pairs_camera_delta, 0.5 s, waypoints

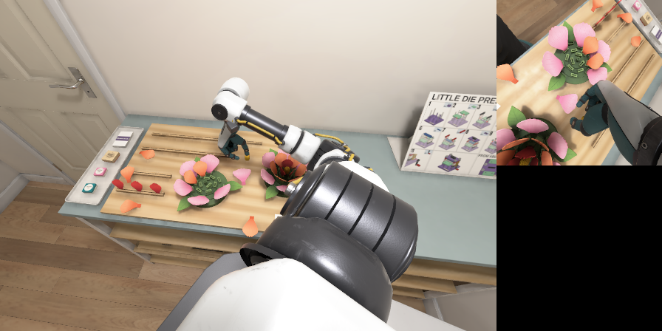R -25 -37 729, 53 57 63, -85 36 39, 13, tips 15 27 124, 15 67 125, 7 43 74, -10 41 66, -22 39 59. Base. Head -53 53. Camera 691, 0 -60 -80

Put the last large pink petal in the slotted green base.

position x=-5 y=+3 z=+10 rotation rx=-7.0 ry=-5.1 rz=+3.2 grip=+22 thumb thumb_x=+0 thumb_y=-18 thumb_z=+0 index index_x=+0 index_y=+18 index_z=+0 middle middle_x=+0 middle_y=+0 middle_z=-1 ring ring_x=+0 ring_y=+0 ring_z=+0 little little_x=+1 little_y=+0 little_z=+0 | base forward=+0 left=+0 turn_left=+0.0
